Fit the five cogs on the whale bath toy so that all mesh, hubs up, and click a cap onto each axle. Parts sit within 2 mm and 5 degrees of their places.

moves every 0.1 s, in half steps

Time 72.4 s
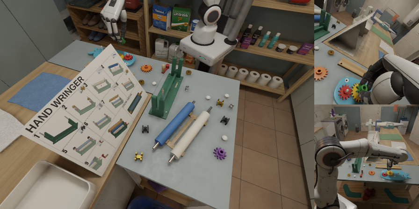C554 R447613450501600500452500412010t521550676i534583678m508579677r486561579l469559572e556513496

R421548532
R431544527
R448538522501502504500
R465532516
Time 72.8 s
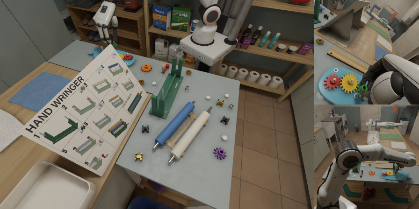C554 R433623456501600500451500413010t521550676i534583678m508579677r486561579l469559572e541519496

R482520507
R494508503
hold
hold
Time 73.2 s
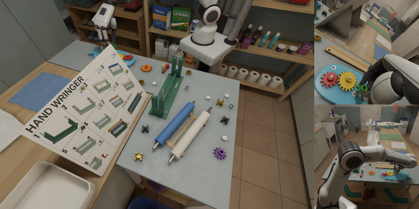C554 R431625457500600500451500413010t521550676i534583678m508579677r486561579l469559572e538521496

hold
hold
hold
R506498500
hold
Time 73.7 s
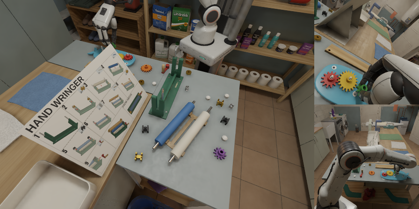C554 R432625457500600500451500413010t521550676i534583678m508579677r486561579l469559572e539521496

R504498499
hold
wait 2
R501498501
R501500504
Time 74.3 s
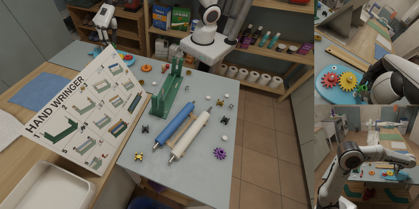C554 R432625456499600500451500413010t521550676i534583678m508579677r486561579l469559572e539521496

R501504504500498500500
R501508501
R503510500500498497500
R503510500
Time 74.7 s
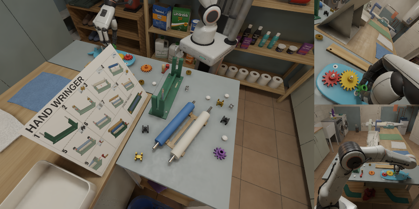C554 R432627457501600500452501412010t521550676i534583678m508579677r486561579l469559572e538521496

R501510501500498500500
R501510501
R503510500
R503508500
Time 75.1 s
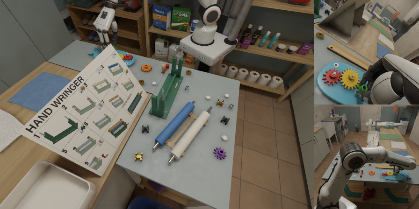C554 R432630457501600500453501412010t521550676i534583678m508579677r486561579l469559572e536522496

R503508500
R503508500
R503510500
R501510501
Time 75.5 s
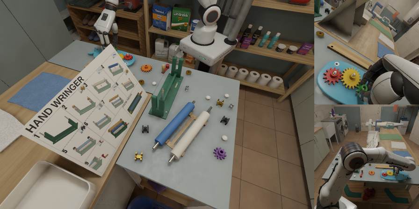C554 R432632457501600500453500412010t521550676i534583678m508579677r486561579l469559572e536523496

R501510501
R503510500
R503508500i498490497m500495498
R503508500
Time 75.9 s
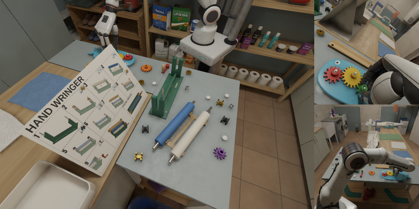C554 R432634457501600500453500412010t521550676i534583678m508579677r486561579l469559572e535523496

R501510501
R503510500
hold
R503500500
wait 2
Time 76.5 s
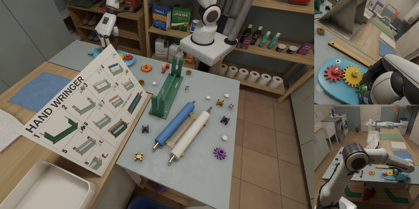C554 R432636457501600500453500412010t521550676i534583678m508579678r486561579l469559572e534524496

Rt501514496i498491497m500496498
R501496501t501506498i499496499m500498499
Rt500499500i500501500m500501500
Ri500501500m500501500
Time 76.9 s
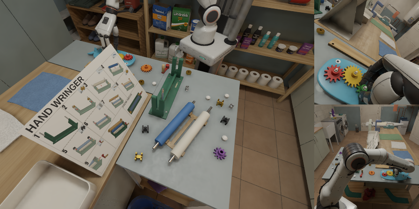C554 R432636457501600500453500412013t521548676i534585678m508580678r486561579l469559572e534524496

Rt500499500i500502500m500502500
Rt500498500i500502500m500502500
R503498500t500495500i500504500m500505500r500500501l500500501
R504492499t500494500i499506500m500510500r500496504l500499502
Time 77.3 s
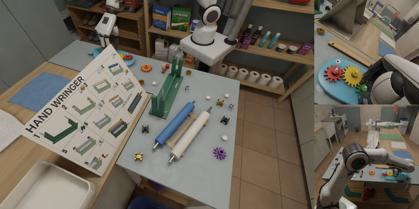C554 R432636457501600500453500412020t521545676i534588678m508584678r486560580l469559572e534524496

R508476497t500496500i499504500r500497509l501497508
R516460493m500505500r500498507l501498505
R531448483500498500500r500500504l501497505
R549444473500496500500r500500503l501498504
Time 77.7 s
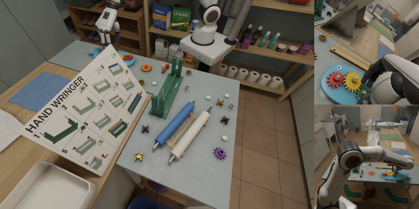C554 R436627454500600500453500412028t521542676i533591678m508591678r486557588l469555579e539521496

R569444461500494500500r500500503
R582454451500494500500r500500503
R589468447500492500500r500500503l501501502
R593482446500492497500r500500503
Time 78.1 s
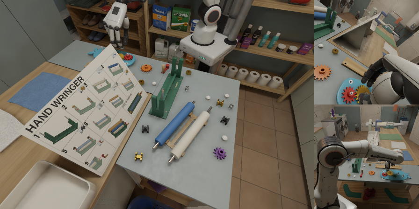C554 R454619444499600500458500409028t521542676i533591678m508591678r486557592l470555583e555514495

R594492444500492497500l500501502
R594500444500490497500
R592514447500490497500
R585528451499492499500
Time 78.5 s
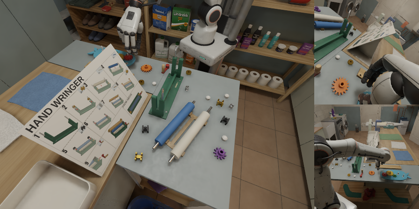C554 R474620432500600501464501407028t521542676i533591678m508591678r486557593l470555584e568510495

R568538460499494499500
R549542470
R528540483497498497500
R514530494
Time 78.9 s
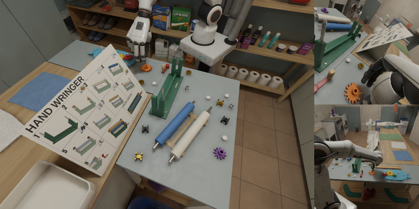C554 R483629426500600500466500406028t521542676i533591678m508591678r486557593l470555584e570510495

R506514500499498499500
hold
hold
hold
R500500500
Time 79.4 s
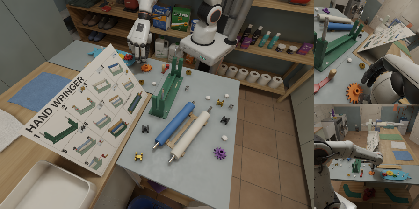C554 R484630426501600500467500406028t521542676i533591678m508591678r486557593l470555584e569510494

R499500501
hold
hold
hold
R504514499
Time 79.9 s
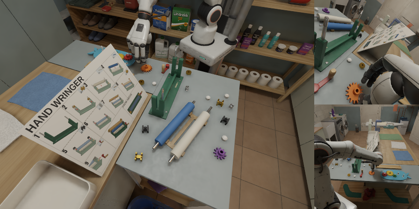C554 R483630426501600500467500406028t521542676i533591678m508591678r486557593l470555584e569510494

R508530497
R508540497
R506540500500500503500
R503532503
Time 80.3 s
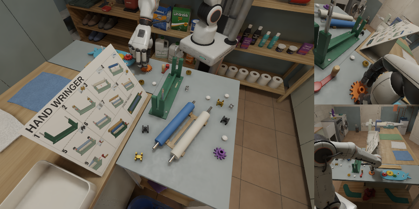C554 R485638425500600501467501406028t521542676i533591678m508591678r486557593l470555584e565511492

R501520501
R499508501
hold
hold
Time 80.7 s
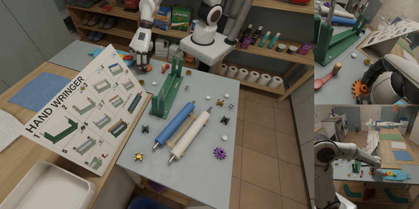C554 R485641425500600500467500406028t521542676i533591678m508591678r486557593l470555584e564511492

Rt500502500i500497500m500498500
Rt500504500i500494500m500496500
Rm501496500
Rt500504500i500494500m501495500
Rt500503500i500500499m500495500
